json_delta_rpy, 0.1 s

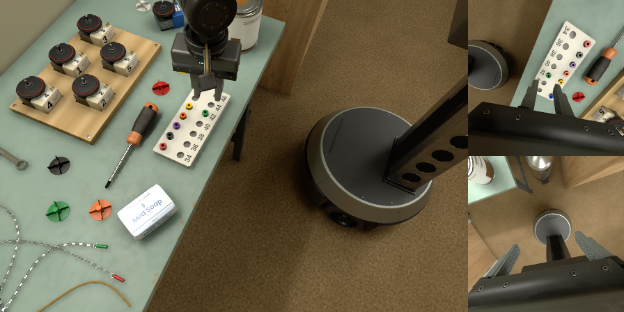R 317 18 306, 0 0 -100, 0 -100 0, 110. L 521 496 96, 0 -1 -100, 96 29 -1, 30. Camera 327 840 603, 15 -43 -89, -89 -44 6

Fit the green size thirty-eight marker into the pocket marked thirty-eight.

{"left": {"position": {"x": 1.5, "y": 0.0, "z": -11.9}, "rotation": {"roll": -0.1, "pitch": 0.0, "yaw": -3.9}}}
